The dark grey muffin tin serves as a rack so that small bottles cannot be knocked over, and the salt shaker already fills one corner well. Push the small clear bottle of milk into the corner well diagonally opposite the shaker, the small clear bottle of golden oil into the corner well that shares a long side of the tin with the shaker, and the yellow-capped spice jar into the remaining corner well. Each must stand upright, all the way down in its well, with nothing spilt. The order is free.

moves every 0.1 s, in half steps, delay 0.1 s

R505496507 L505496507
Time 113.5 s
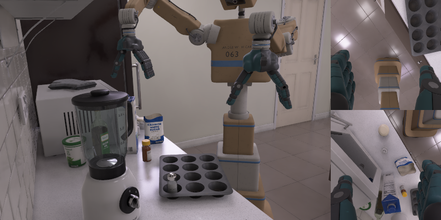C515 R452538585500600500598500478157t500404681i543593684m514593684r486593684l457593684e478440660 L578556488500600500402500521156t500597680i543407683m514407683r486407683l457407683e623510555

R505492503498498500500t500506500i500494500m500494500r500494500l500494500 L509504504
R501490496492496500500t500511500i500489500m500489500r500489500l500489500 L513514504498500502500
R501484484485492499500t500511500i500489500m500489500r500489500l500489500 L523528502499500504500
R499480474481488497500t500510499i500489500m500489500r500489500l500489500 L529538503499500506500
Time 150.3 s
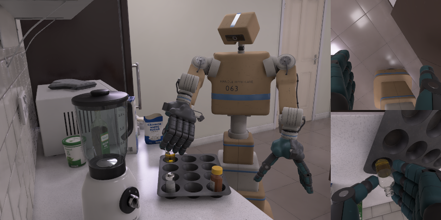C515 R496603499467587462542477412030t500470679i543526683m514526683r486526683l457526683e517592592 L611644498489599490402491520156t500597680i543407683m514407683r486407683l457407683e649608576

R501506504
R503506504
R503508504
R501512504
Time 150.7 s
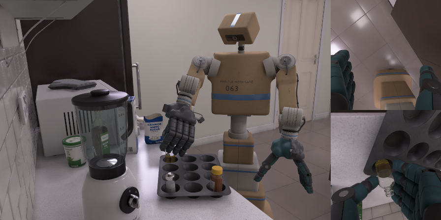C515 R496604499467587462542477412030t500470679i543526683m514526683r486526683l457526683e517593593 L611644498489599490402491520156t500597680i543407683m514407683r486407683l457407683e649608576

R501514504
R501514506
R503512507
R503512507m500485495r500486495
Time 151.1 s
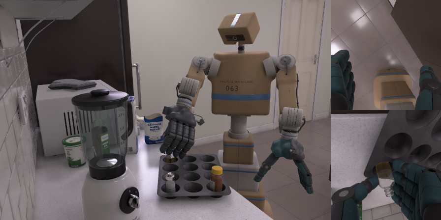C515 R496607499467586462542477412030t500470679i543526683m514526683r486526683l457526683e517595594 L611644498489599490402491520156t500597680i543407683m514407683r486407683l457407683e649608576

R502516510
R502522510m500486495
R502526510
R502530510t500527489m500487496r500487496
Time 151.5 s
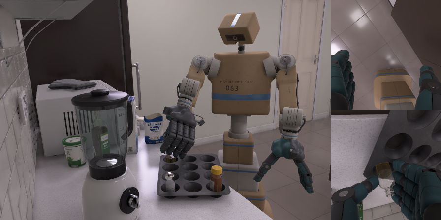C515 R496607500467586461542476412030t500471679i543526683m514526683r486526683l457526683e518596595 L611644498489599490402491520156t500597680i543407683m514407683r486407683l457407683e649608576

R502532510
R502536510
R502540510
R500542512
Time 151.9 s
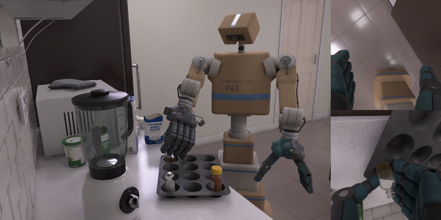C515 R496608501466585460542476413029t500472678i543527684m514527684r486527684l457527684e518597595 L611644498489599490402491520156t500597680i543407683m514407683r486407683l457407683e649608576

R500546512
R500550512
R503550514
R498496500500500500500
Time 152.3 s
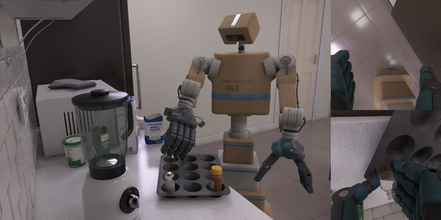C515 R496608501466585459542475413029t500474677i543528684m514528684r486528684l457528684e519598596 L611644498489599490402491520156t500597680i543407683m514407683r486407683l457407683e649608576

R498496500
L500496502
hold
hold
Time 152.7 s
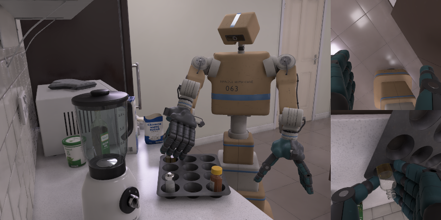C515 R496608500466585459542475413029t500473678i543528684m514528684r486528684l457528684e518598596 L611645498489599490402491520156t500597680i543407683m514407683r486407683l457407683e649608576

hold
hold
hold
R498500502500498500500
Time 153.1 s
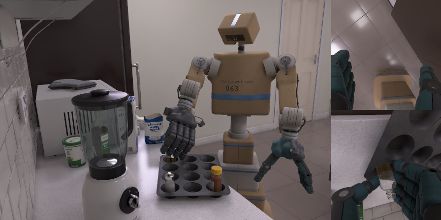C515 R496608500466585459542475413029t500473678i543528684m514528684r486528684l457528684e518598596 L611644498489599490402491520156t500597680i543407683m514407683r486407683l457407683e649608576

R494500499500496500500
R489500498502494500500
R487500498500494500500
R489500498500494500500
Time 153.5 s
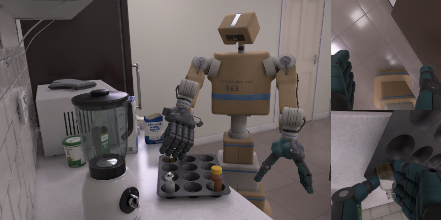C515 R495608500467585459545476414029t500473678i543528684m514528684r486528684l457528684e517597596 L611644498489599490402491520156t500597680i543407683m514407683r486407683l457407683e649608576

R489500498500494500500
R489500498500494500500
R489500498500494500500
R489500498500494500500
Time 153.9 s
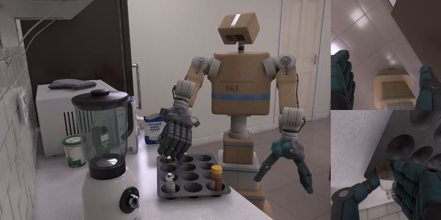C515 R492608499469585457548475416029t500473678i543528684m514528684r486528684l457528684e514596597 L611644498489599490402491520156t500597680i543407683m514407683r486407683l457407683e649608576

R487500498500494500500
R489500498500494500500
R492500500
R496500501500498500500
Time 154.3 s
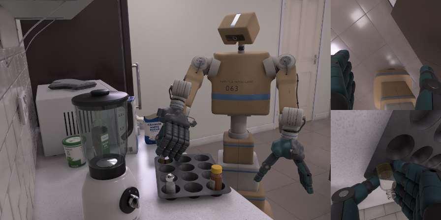C515 R490608498471585456552475418029t500473678i543528684m514528684r486528684l457528684e512595597 L611644498489599490402491520156t500597680i543407683m514407683r486407683l457407683e649608576

hold
R500500502
hold
R503496504
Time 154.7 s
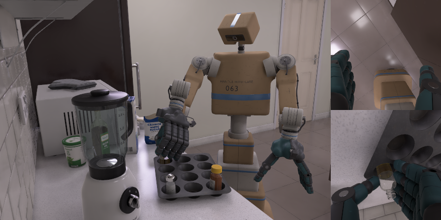C515 R490608498471585456552475418029t500473678i543528684m514528684r486528684l457528684e511595597 L611644498489599490402491520156t500597680i543407683m514407683r486407683l457407683e649608576

hold
hold
hold
R503494504
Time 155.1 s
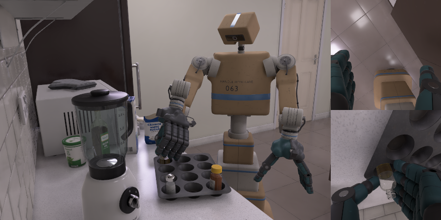C515 R490608498471585456552475418029t500473678i543528684m514528684r486528684l457528684e511595597 L611644498489599490402491520156t500597680i543407683m514407683r486407683l457407683e649608576

hold
hold
hold
Rt500524491i500486496m500487496r500487496
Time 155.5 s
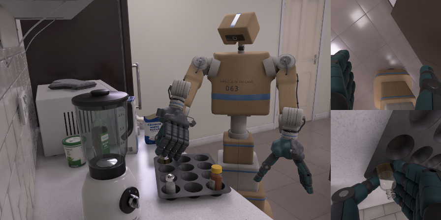C515 R490608498471585456552476418029t500473678i543528684m514528684r486528684l457527684e511595597 L611644498489599490402491520156t500597680i543407683m514407683r486407683l457407683e649608576

R502496502t500512496i500493498m500494498r500494498l500493498
Rt500499500i500501500m500501500r500501500l500501500
hold
Rt500499500i500502500m500502500r500502500l500502500
Rt500499500i500502500m500502500r500502500l500502500
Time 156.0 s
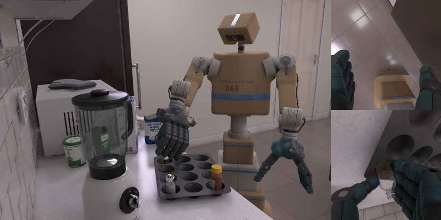C515 R490608498471585456552476418033t500470678i543529684m514529684r486529684l457529684e511595597 L611644498489599490402491520156t500597680i543407683m514407683r486407683l457407683e649608576

Rt500497500i500503500m500503500r500503500l500503500
Rt500493501i500505500m500506500r500506500l500505500
Rt500490502
Rt500492502m500503500r500503500
Rt500497501i500500499m500500499r500500499l500500499
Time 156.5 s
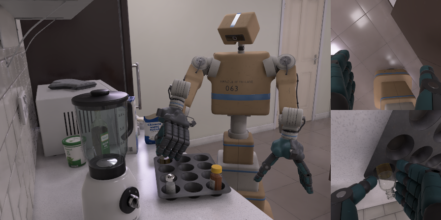C515 R490608498471585456552475418045t500464679i543535684m514535684r486535684l457535684e511595597 L611644498489599490402491520156t500597680i543407683m514407683r486407683l457407683e649608576

R501494504t500494501i500505500m500505500r500505500l500505500
R500490502t500490501i500510500m500510500r500510500l500510500
R500490500i500510500m500510500r500510500l500510500
Rt500492500
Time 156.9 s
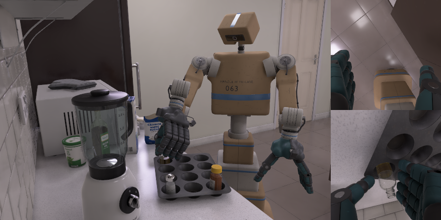C515 R490607498471585456552475418057t500458680i543541684m514541684r486541684l457541684e511595597 L611644498489599490402491520156t500597680i543407683m514407683r486407683l457407683e649608576

hold
hold
hold
R503492504 L500494502
R503484504e503484495 L500484502e499480492
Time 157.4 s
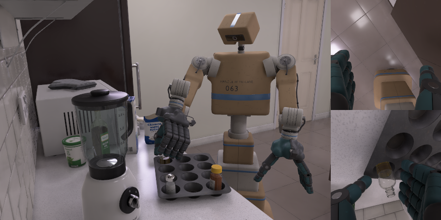C515 R489607498471585456552475418068t500452680i543545684m514545684r486545684l457545684e511594597 L611644498489599490402491520156t500597680i543407683m514407683r486407683l457407683e649608576

R502470502e503470495 L502472502e499466492
R502458502e505456495 L502460502e499454494
R503452504e505452495 L503454504e499450492
R503444504e502448491 L503444504e498446490
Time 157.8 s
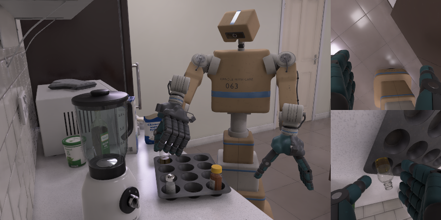C515 R489602498471585456552475418068t500452680i543545684m514545684r486545684l457545684e511589597 L611639498489599490402492520156t500597680i543407683m514407683r486407683l457407683e649603576

R502446502e502448491 L502446502e498448490
R502454502e505452493 L502454500e499450492
R502458502e505456495 L502460502e499452492
R502460502e505456495 L503460504e499454494
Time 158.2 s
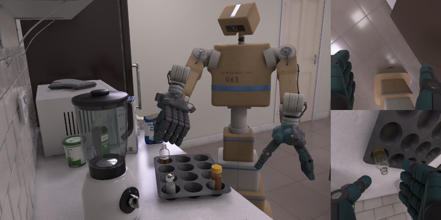C515 R489591498471585456552475418068t500452680i543545684m514545684r486545684l457545684e511579597 L611629498489599490402492520156t500597680i543407683m514407683r486407683l457407683e649594576

R502456502e503454495 L501458504e499452494
R503456504e503454495 L500456502e499450492
R503456504e503454495 L502458502e499450492
R503456504e505454495 L502458502e499450492
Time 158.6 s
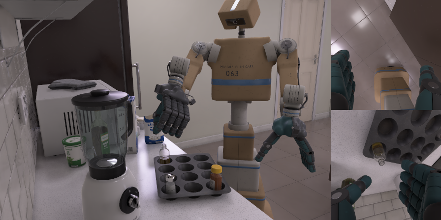C515 R489583498471585456552475418068t500452680i543545684m514545684r486545684l457545684e511571597 L611620498489599490402491520156t500597680i543407683m514407683r486407683l457407683e649585576

R502456502e505454495 L503456504e499450492
R502456502e503452495 L503456504e499450492
R502454502e503452493 L502456502e499450492
R503454504e503452493 L502456502e498450490
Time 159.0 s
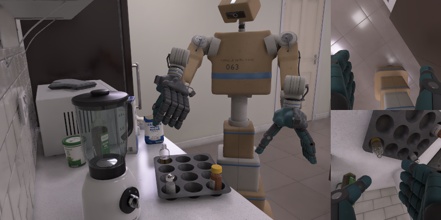C515 R489574498471585456552475418068t500452680i543545684m514545684r486545684l457545684e511562597 L611612498489599490402491520156t500597680i543407683m514407683r486407683l457407683e649576576

R503456504e503454495 L502456502e499450492
R503456504e503452495 L503454504e499450492
R502458502e505454495 L503458504e499450492
R502464502e506458497 L503466504e499452494
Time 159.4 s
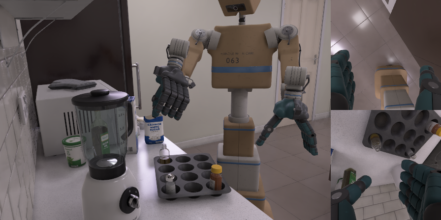C515 R489565498472585456552475418068t500452680i543545684m514545684r486545684l457545684e511553597 L611603498489599490402491520156t500597680i543407683m514407683r486407683l457407683e649567576

R502478502e506470497 L502480502e499464494
hold
R503496504 L503498504
hold
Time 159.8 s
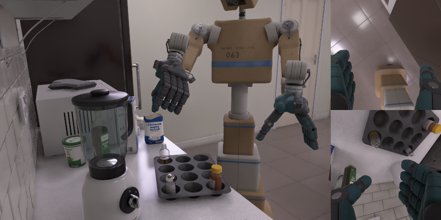C515 R489561498471585456552475418068t500452680i543545684m514545684r486545684l457545684e511547598 L611598498489599490402491520156t500597680i543407683m514407683r486407683l457407683e649561577

hold
hold
R497500517
R492504534502498500500
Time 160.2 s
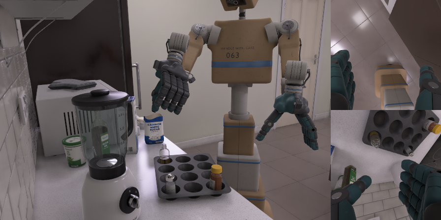C515 R489561498471585456552475418068t500452680i543545684m514545684r486545684l457545684e511547598 L611598498489599490402491520156t500597680i543407683m514407683r486407683l457407683e649561577

R486508554504498497500
R481508569506498497500
R476510586506496497500
R476510596505494495500
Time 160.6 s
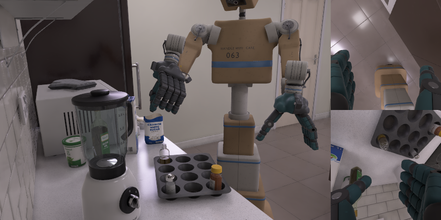C515 R486563508473586458553476419068t500452680i543545684m514545684r486545684l457545684e506551605 L611598498489599490402491520156t500597680i543407683m514407683r486407683l457407683e649561577

R475512604507492493500
R475512606509492492500
R475510604509494494500
R477510604509494492500
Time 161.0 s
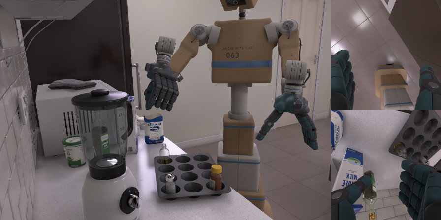C515 R481566529479589459556477421068t500452680i543545684m514545684r486545684l457545684e491554624 L611598498489599490402491520156t500597680i543407683m514407683r486407683l457407683e649561577

R477508604511494492500
R475508604513496493500
R473510605515498493500
R471510603517498493500
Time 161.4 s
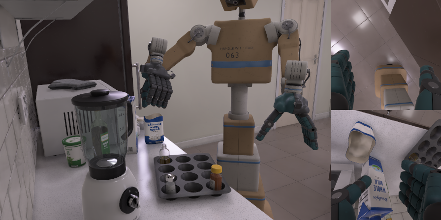C515 R475569551484592465558480421068t500452680i543545684m514545684r486545684l457545684e474545647 L611598498489599490402491520156t500597680i543407683m514407683r486407683l457407683e649561576

R465514602517500495500
R461520597518502499500
R456530592516504501500
R453538584515504501500
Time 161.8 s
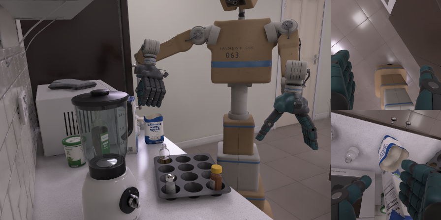C515 R468573572487596476558488419068t500452680i543545684m514545684r486545684l457545684e463525669 L611598498489599490402491520156t500597680i543407683m514407683r486407683l457407683e649561576

R453548576513504502500
R456556567511506504500
R464554556507506505500
R472546544505504503500
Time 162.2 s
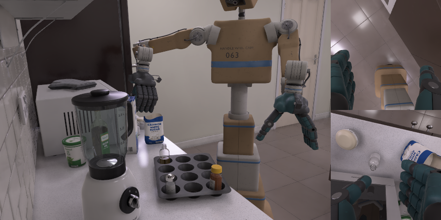C515 R457584588484598485555496417068t500452680i543545684m514545684r486545684l457545684e462513681 L611598498489599490402491520156t500597680i543407683m514407683r486407683l457407683e649561576

R482534532504504501500
R490522522
R496508513
R499498506500500502500
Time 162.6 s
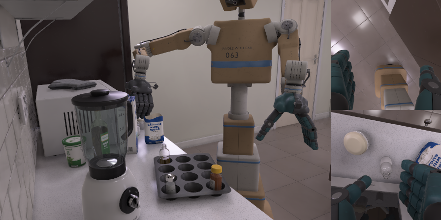C515 R452593595483598488553499415068t500452680i543545684m514545684r486545684l457545684e463515685 L611598498489599490402491520156t500597680i543407683m514407683r486407683l457407683e649561576

hold
hold
R504506497
R505520493
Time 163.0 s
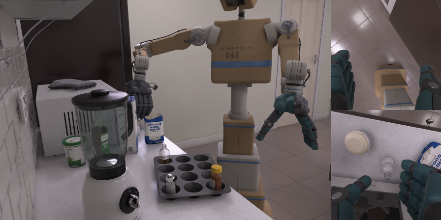C515 R452593596482598489553500415068t500452680i543545684m514545684r486545684l457545684e464516686 L611598498489599490402492520156t500597680i543407683m514407683r486407683l457407683e649561576

R505534493
R503540495500500502500
R502536500
R502528502t500503500i500497500m500497500r500497500l500497500
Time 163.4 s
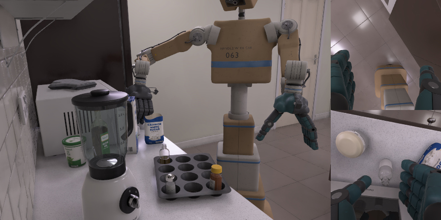C515 R452601594483598489553500415068t500452680i543545684m514545684r486545684l457545684e468529684 L611598498489599490402492520156t500597680i543407683m514407683r486407683l457407683e649561576

R502520502t500508500i500491500m500491500r500491500l500491500
R502514502t500512500i500488500m500488500r500488500l500488500
R502506502t500512500i500488500m500488500r500488500l500488500
Rt500512500i500487500m500487500r500487500l500487500
